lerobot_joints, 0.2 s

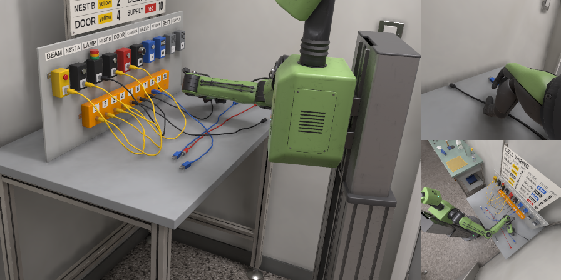R joints 6 62 78 -111 147, 315 -723 28, 7 -67 -74, -92 -34 22, 12, tips 18 28 106, 17 66 107, 6 44 74, -10 40 66. Torso joints 614. Base. Camera 200 1167 676, 6 -92 -40, -99 -9 6
{"j1.pos": 6.4, "j2.pos": 61.8, "j3.pos": 77.9, "j4.pos": -110.6, "j5.pos": 146.5, "grip.pos": 12, "thumb_x.pos": 17.6, "thumb_y.pos": 28.0, "thumb_z.pos": 106.3, "index_x.pos": 17.4, "index_y.pos": 65.8, "index_z.pos": 107.4, "middle_x.pos": 6.4, "middle_y.pos": 43.8, "middle_z.pos": 74.1, "ring_x.pos": -9.8, "ring_y.pos": 40.3, "ring_z.pos": 66.3, "t1.pos": 614.1, "forward.pos": 0.0, "left.pos": 0.0, "turn_left.pos": 0.0}

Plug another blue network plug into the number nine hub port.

{"j1.pos": 13.6, "j2.pos": 61.5, "j3.pos": 70.2, "j4.pos": -112.6, "j5.pos": 146.3, "grip.pos": 13, "thumb_x.pos": 17.6, "thumb_y.pos": 27.8, "thumb_z.pos": 106.3, "index_x.pos": 17.0, "index_y.pos": 65.6, "index_z.pos": 107.4, "middle_x.pos": 6.4, "middle_y.pos": 43.0, "middle_z.pos": 73.4, "ring_x.pos": -9.8, "ring_y.pos": 40.4, "ring_z.pos": 66.5, "t1.pos": 614.1, "forward.pos": 0.0, "left.pos": 0.0, "turn_left.pos": 0.0}
